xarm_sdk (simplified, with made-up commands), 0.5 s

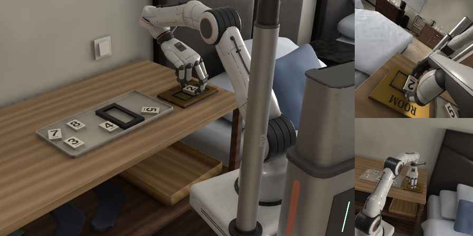R 585 -64 40, -5 -12 -99, -95 -31 9, 55, tips 22 28 177, 33 105 178, 9 105 177, -14 61 80, -31 59 72. Base. Camera -770 776 785, 76 -44 -48, -49 -87 1
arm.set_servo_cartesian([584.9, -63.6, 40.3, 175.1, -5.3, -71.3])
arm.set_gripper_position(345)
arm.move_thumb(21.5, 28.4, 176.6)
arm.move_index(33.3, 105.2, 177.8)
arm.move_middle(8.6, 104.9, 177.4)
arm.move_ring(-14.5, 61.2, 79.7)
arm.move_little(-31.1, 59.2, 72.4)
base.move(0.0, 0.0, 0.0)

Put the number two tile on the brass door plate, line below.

arm.set_servo_cartesian([587.4, -63.5, 38.4, 176.8, -5.4, -71.4])
arm.set_gripper_position(252)
arm.move_thumb(22.3, 38.0, 174.7)
arm.move_index(33.1, 100.8, 177.3)
arm.move_middle(8.6, 100.3, 176.4)
arm.move_ring(-14.5, 61.1, 79.6)
arm.move_little(-30.3, 58.7, 72.8)
base.move(0.0, 0.1, 0.0)
